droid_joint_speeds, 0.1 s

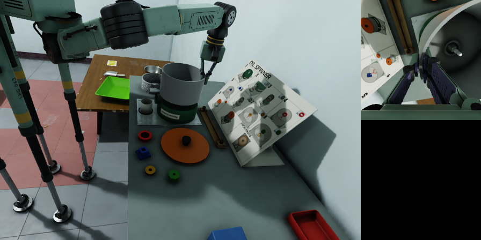R joints 37 114 -86 88 -65 95 137, 746 97 185, -2 1 -100, -100 -10 2, 6. Torso joints 581. Base. Camera 679 -647 505, 1 80 -59, 98 12 17

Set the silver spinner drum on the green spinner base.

[0.01, -0.04, -0.04, 0.05, -0.04, -0.06, 0.02, 1.00, 0.000, 0.000, 0.000, 0.00]
